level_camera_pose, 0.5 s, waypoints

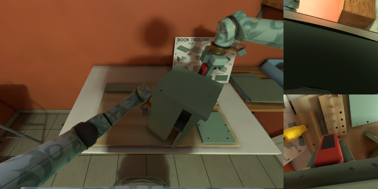R 301 341 413, -1 100 2, -3 2 -100, 42. L 165 390 200, 77 0 -64, 0 100 -1, 15. Base. Head 0 50. Camera 556, 0 77 64, 100 0 0
R575585353499600502497502400042 L541598300577500436500600499015 B500500500 E500500

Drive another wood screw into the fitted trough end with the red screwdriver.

R575586353499600501497501400032 L541598300577499436501600499000
